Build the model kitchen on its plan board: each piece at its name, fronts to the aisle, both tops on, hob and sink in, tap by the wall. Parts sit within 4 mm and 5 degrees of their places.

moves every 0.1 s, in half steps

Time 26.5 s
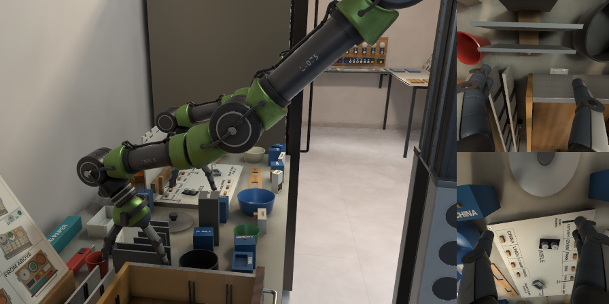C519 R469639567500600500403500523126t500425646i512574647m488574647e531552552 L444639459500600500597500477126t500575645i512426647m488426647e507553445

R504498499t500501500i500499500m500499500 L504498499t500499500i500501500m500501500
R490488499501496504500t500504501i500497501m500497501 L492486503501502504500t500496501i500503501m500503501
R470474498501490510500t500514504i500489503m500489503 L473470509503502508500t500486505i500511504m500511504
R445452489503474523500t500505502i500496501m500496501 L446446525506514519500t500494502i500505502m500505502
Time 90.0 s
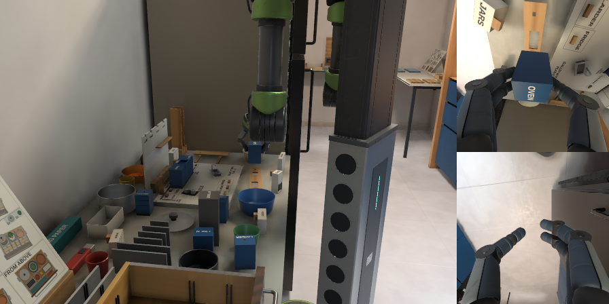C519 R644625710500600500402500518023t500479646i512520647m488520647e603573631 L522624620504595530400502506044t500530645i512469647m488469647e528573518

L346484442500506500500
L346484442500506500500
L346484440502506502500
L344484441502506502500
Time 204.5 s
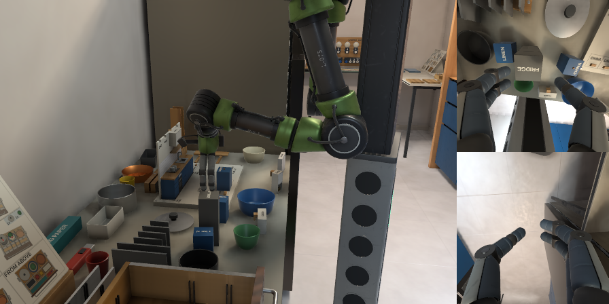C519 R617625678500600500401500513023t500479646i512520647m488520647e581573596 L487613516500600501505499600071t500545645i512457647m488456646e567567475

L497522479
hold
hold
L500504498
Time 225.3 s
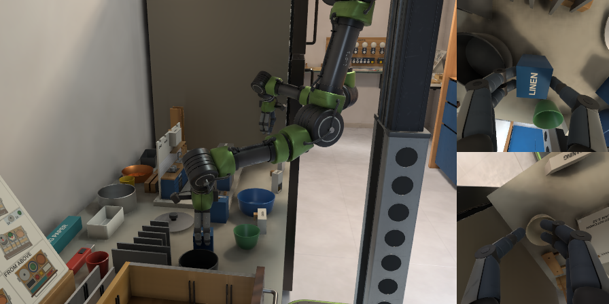C519 R544625688500600500447500415023t500479646i512520647m488520647e606574624 L483645496500600500499500600047t500533646i512469647m488469647e561572511

Lt500491498i500506499m500506499
Lt500482495i500512497m500511497
Lt500477493i500517496m500516496
L502496500t500479494
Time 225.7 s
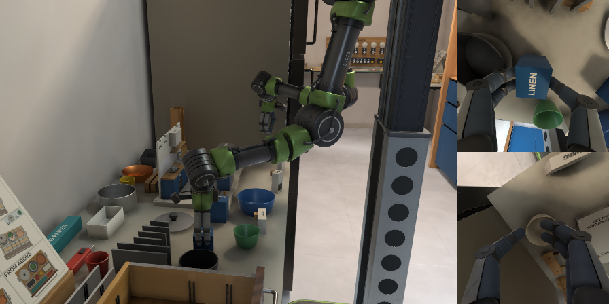C519 R544625688500600500447500415023t500479646i512520647m488520647e606574624 L483645496500600500499500600043t500530645i512469647m488469646e561572511

L502488500t500479494i500518495m500518496
L502478500
L502470500
L502468500
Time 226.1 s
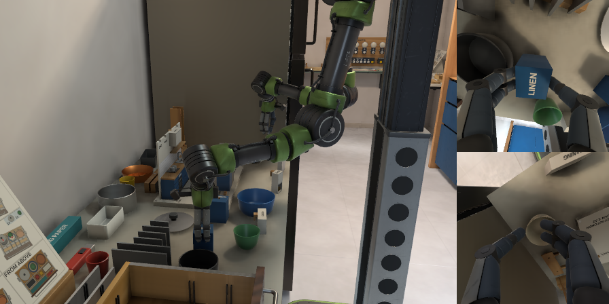C519 R544625688500600500447500415023t500479646i512520647m488520647e606574624 L483642496500600500499500600043t500530645i512470647m488470647e561572511

L502474500
hold
hold
L500494500
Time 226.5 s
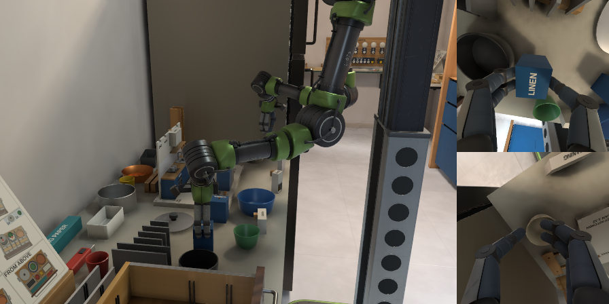C519 R544625688500600500447500415023t500479646i512520647m488520647e606574624 L483640496500600500499500600043t500530645i512470647m488470647e562572512

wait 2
L502498500
hold
L502494500
L502470500
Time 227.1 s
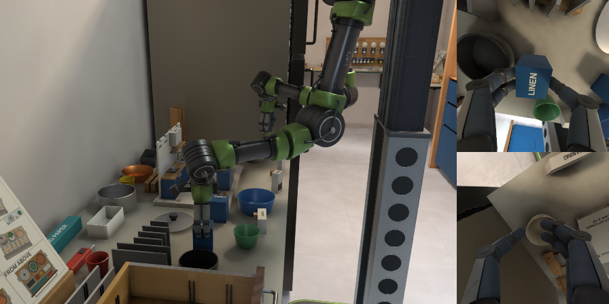C519 R544625688500600500447500415023t500479646i512520647m488520647e606574624 L483640496500600500499500600043t500530645i512470647m488470647e562572512

L504442502500502502500
L505418509496512514500
L508408519492526527500
L510424530489542537500
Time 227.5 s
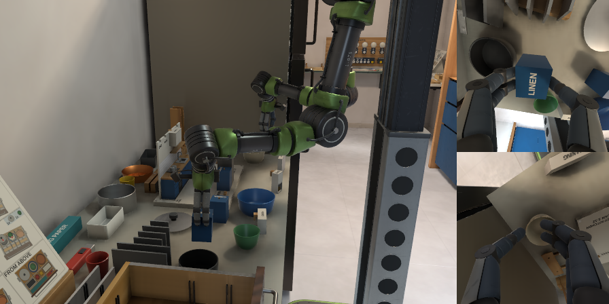C519 R544625688500600500447500415023t500479646i512520647m488520647e606574624 L483629497494600498504502600043t500530645i512470647m488470647e565573513

L513448538485554540500
L513472542483562538500
L512486546479566536500
L510492548478568531500
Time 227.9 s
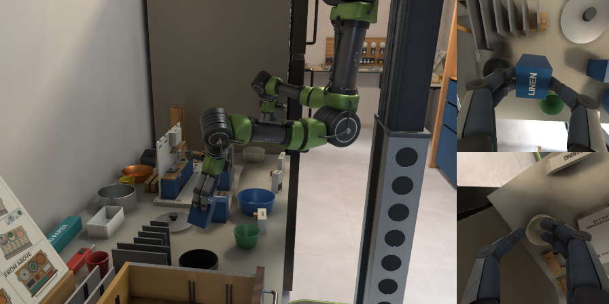C519 R544625688500600500447500415023t500479646i512520647m488520647e606574624 L484623503472596495533515593043t500530645i512470647m488470647e575574518

L510494548476570527500
L510494548475570523500
L510494548473570521500
L512494550471570518500
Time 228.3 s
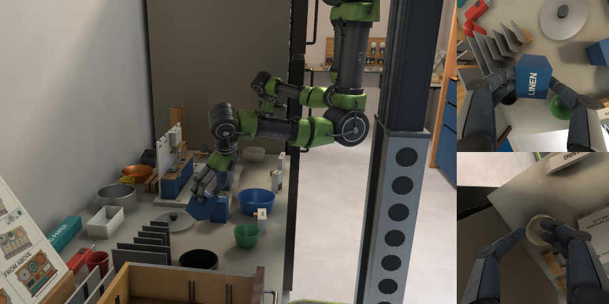C519 R544625688500600500447500415023t500479646i512520647m488520647e605574624 L485622511457590496562533571043t500530645i512470647m488470647e581574520

L510494550472570516500
L510494550470570516500
L510494550470570516500
L510494550468568514500
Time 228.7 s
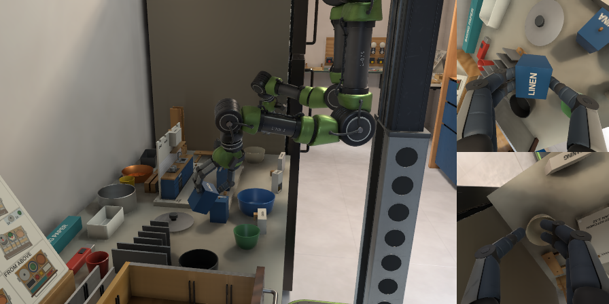C519 R544625688500600500447500415023t500479646i512520647m488520647e605574624 L485621519448585500579549537043t500530645i512470647m488470647e586574520

L510494550466568512500
L510492550466568510500
L510492550465568508500
L510492550465568504500
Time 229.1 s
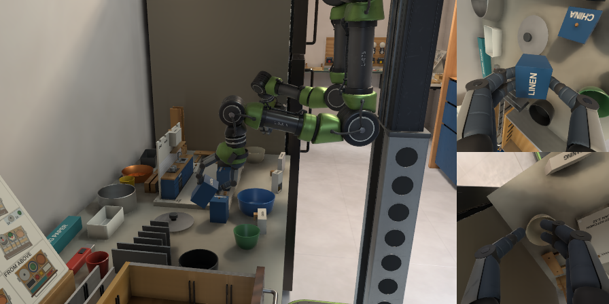C519 R544625688500600500447500415023t500479646i512520647m488520647e605574624 L487620527444583504582556496043t500530645i512470647m488470647e589574519

L507492551466568502500
L505492551466568500500
L506492549466568498500
L508492549465568493500
